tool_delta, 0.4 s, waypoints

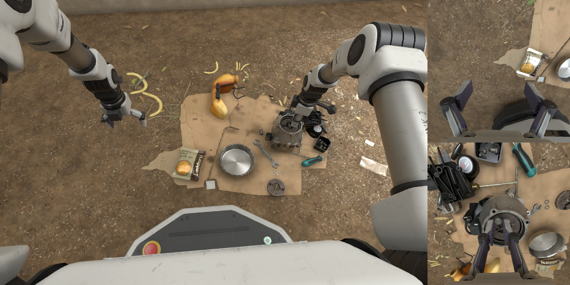R 333 750 522, 0 100 -1, -35 0 -94, 16. L -288 629 421, 0 100 0, 100 0 8, 96. Camera 900, 0 87 49, 100 0 0

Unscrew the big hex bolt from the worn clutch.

R503505499500500416493 L500500500500500500500
